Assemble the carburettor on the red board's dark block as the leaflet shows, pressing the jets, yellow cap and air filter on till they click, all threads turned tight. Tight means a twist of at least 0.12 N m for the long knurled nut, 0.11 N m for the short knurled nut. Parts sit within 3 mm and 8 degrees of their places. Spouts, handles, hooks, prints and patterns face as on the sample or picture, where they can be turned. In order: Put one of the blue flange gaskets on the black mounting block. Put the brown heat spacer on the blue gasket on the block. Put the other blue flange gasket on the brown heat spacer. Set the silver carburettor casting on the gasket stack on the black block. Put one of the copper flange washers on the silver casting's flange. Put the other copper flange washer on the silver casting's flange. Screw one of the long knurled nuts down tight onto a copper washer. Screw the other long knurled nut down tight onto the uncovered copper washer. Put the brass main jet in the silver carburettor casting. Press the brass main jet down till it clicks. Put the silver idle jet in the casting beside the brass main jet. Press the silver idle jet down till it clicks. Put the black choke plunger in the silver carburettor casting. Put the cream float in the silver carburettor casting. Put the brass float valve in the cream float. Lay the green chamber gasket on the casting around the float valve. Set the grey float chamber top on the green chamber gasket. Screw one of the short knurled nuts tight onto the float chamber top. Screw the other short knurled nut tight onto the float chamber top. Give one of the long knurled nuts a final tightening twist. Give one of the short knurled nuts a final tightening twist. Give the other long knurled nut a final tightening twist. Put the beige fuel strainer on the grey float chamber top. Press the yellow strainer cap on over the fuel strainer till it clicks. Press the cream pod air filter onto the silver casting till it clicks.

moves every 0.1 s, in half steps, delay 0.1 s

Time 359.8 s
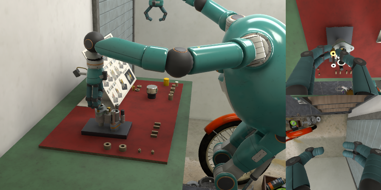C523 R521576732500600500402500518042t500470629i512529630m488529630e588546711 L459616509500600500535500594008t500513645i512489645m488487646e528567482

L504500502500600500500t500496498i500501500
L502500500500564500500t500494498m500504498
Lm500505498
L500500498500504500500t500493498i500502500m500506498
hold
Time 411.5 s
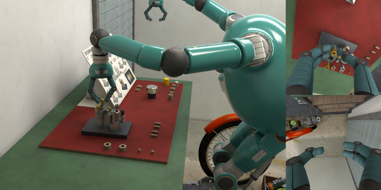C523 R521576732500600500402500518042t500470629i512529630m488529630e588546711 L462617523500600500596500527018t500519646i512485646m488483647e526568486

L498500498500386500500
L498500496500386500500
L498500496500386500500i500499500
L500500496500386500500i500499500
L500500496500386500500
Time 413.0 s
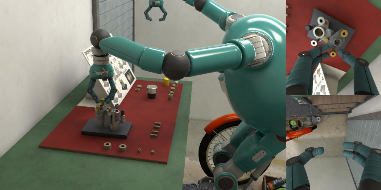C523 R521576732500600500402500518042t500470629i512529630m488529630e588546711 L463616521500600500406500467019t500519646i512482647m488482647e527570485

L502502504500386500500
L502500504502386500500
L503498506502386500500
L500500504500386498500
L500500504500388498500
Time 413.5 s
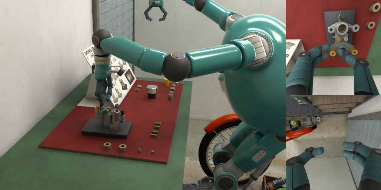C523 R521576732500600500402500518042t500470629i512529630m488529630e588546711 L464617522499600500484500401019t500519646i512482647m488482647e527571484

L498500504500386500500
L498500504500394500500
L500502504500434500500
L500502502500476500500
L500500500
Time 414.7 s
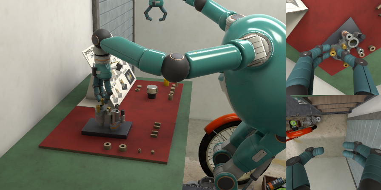C523 R521576732500600500402500518042t500470629i512529630m488529630e588546711 L464617523500600500554500416013t500515646i512485647m488485647e527572485

L499500494500612500500t500493497i500505498m500506498
L499500494500616500500t500492497i500506498m500506498
L500498496500614500500t500492497m500507497
L500498496500614502500i500504499m500508497
L498498496500616502500
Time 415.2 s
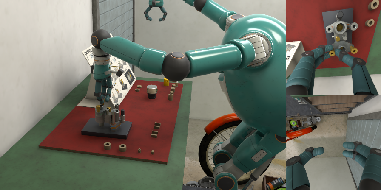C523 R521576732500600500402500518042t500470629i512529630m488529630e588546711 L463617521500600500459500409005t500511645i512492645m488486647e527571485

L498498496500616500500t500495498i500501500m500507498
L498498496500616500500t500496498i500499500m500506498
L498500498500614502500t500497499i500498501m500505499
L498500498498614502500i500497501
L496498496498616500500t500497499m500504499
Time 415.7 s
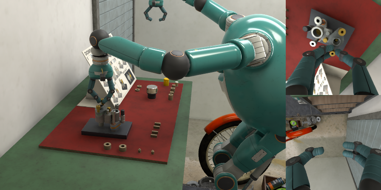C523 R521576732500600500402500518042t500470629i512529630m488529630e588546711 L462617521500600501400500494005t500512645i512493644m488487647e527570485

L496500498498616500500
L496500498500614502500t500497499i500498501m500503499
L498500498500616502500
L498500500500616502500t500498500m500502499
L498500500498614502500t500498499i500499500
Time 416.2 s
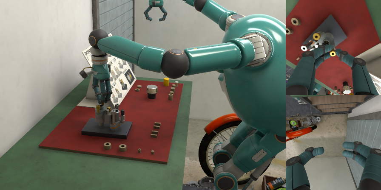C523 R521576732500600500402500518042t500470629i512529630m488529630e588546711 L462617522500600501448499585007t500513646i512490646m488487647e526569486

L498500502498614500500i500499500m500501499
L500500502500616500500
L500500502500616502500
L502500502500616502500t500494498i500501500m500502499
L502500500500616502500t500492497i500502499m500503499
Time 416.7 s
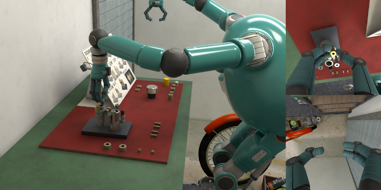C523 R521576732500600500402500518042t500470629i512529630m488529630e588546711 L462617523500600500550500586009t500515646i512489646m488488646e526569486

L502498500500614500500i500503499
L502498498498614502500
L502500498500616502500t500494498i500501500
L502500498500608502500
L500498498500568500500t500495498i500499500
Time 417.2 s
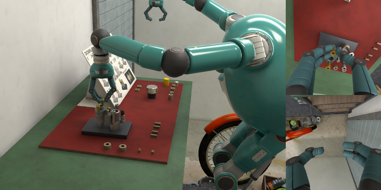C523 R521576732500600500402500518042t500470629i512529630m488529630e588546711 L463617523500600500600500496006t500513646i512491645m488488646e526568485

L500498498500524500500
Lt500496498m500502499
hold
Lt500497499
L498500500500498500500t500499500m500501500
L498500500500492500500t500501500m500499500
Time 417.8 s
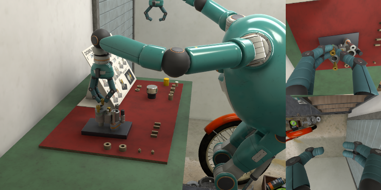C523 R521576732500600500402500518042t500470629i512529630m488529630e588546711 L463617523500600500594500466007t500513645i512491645m488487646e527568485

L498498500500480500500t500502500i500498500m500498500
L496498500500464500500t500503500i500496500m500496500
L496500500500432500500t500504500i500495500m500496500
L496500500500402500500
L496500498500390498500
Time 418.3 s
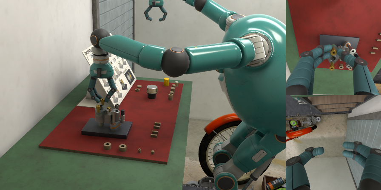C523 R521576732500600500402500518042t500470629i512529630m488529630e588546711 L463616523500600500600500496014t500517646i512488645m488484647e526568486

L496500498500386498500i500497501
L496500498500386500500i500497501
L496500496500386500500
L497500494500386500500i500498501
L500500496500386500500
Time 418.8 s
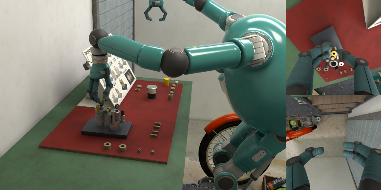C523 R521576732500600500402500518042t500470629i512529630m488529630e588546711 L461616522500600500552500585018t500519646i512484646m488483647e526568486

L500500496500386500500
L500500496500386498500
L502500496500386498500
L504500496500386500500
L504500496500386500500
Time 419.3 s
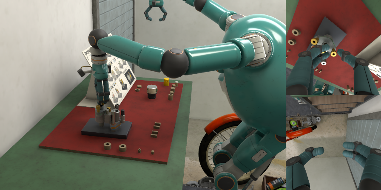C523 R521576732500600500402500518042t500470629i512529630m488529630e588546711 L461616521500600500450500587019t500519646i512482647m488483647e526569486

L504500496500386498500
L504500498500386498500
L504500500500386500500
L504500502500386500500
L504500502500386500500
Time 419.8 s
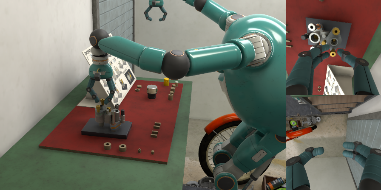C523 R521576732500600500402500518042t500470629i512529630m488529630e588546711 L462616521500600500400500499019t500519646i512482647m488483647e527570485

L504500502500386498500
L504500502500384498500
L504500504500384500500
L503500506500386500500
L500500504502386500500
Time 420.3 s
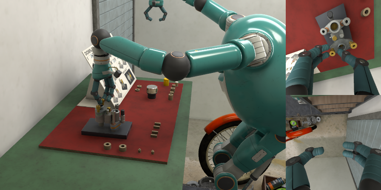C523 R521576732500600500402500518042t500470629i512529630m488529630e588546711 L464616521500600500454500411019t500519646i512482647m488483647e527571484

L500500504502388498500
L498500504500386498500
L498500504500394500500
L498500504500432500500e500496500
hold
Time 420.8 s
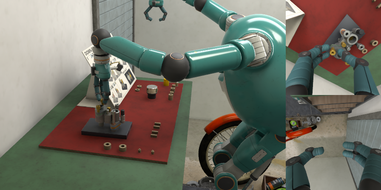C523 R521576732500600500402500518042t500470629i512529630m488529630e588546711 L463616522500600500553500415019t500519646i512482647m488483647e527572485

L500500500
hold
L500500500500502500500t500495500i500504500m500504500
L500500500500512500500t500494500i500505500m500505500
L500500500500528500500i500505500m500505500
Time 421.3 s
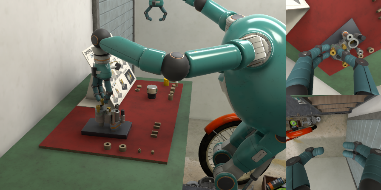C523 R521576732500600500402500518042t500470629i512529630m488529630e588546711 L463616523500600500561500421016t500517646i512484647m488484647e526572485

L502500498500562500500t500493497i500506498m500505498
L502500496500596502500t500487494i500509496m500509496
L502500496500612502500t500499499i500501500m500501500
L500500496500616500500i500498501
L500498496500616500500t500498499i500498501m500503499
